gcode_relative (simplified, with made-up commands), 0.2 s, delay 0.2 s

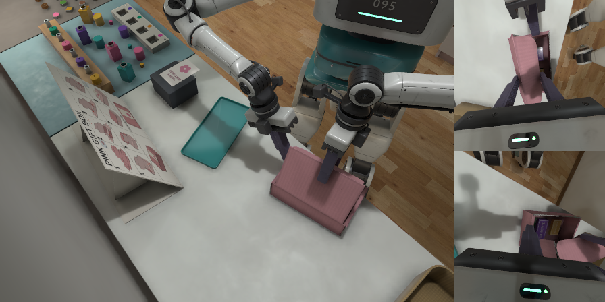R 398 -116 76, 10 43 -90, 20 88 44, 0. L 449 -1 157, 15 -3 -99, -96 23 -15, 58. Base. Camera 932 -30 910, -49 -25 -84, -39 92 -5

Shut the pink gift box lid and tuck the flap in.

T1 G91 G1 X0.0 Y0.0 Z0.0 A0.0 B0.0 C0.0 S0.3
T2 G91 G1 X-7.8 Y2.1 Z-17.0 A-0.8 B-3.5 C0.1 S56.7
